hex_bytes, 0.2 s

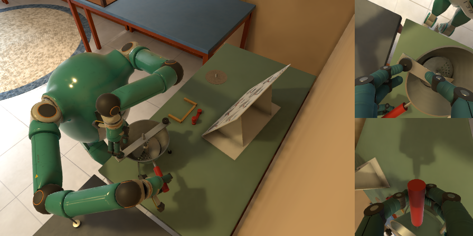R -65 836 365, 37 80 48, -73 57 -38, 8, tips 0 -11 145, 12 10 147, -12 18 147. L -226 768 481, -3 100 0, 28 1 96, 38, tips 0 28 146, 12 -27 146, -12 -27 147. Base. Camera 967, -2 78 62, 100 2 0

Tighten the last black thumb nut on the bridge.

800800800800800800E438007D580380082480680082A8076E49CE71C83C8854D4B25800800800800800800800800800800800800
